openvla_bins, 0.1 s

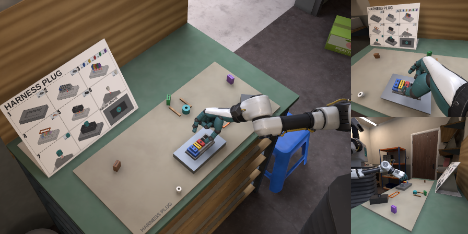R 88 59 1390, -50 79 36, -68 -61 40, 27, tips 15 18 124, 15 75 126, 6 43 72, -10 40 61, -21 39 56. Base. Camera 1247, 1 -60 -80

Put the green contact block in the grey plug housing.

121 117 133 128 137 138 68 128 128 128 128 128 128 128 128 128 128 128 128 128 128 128 128 128 128
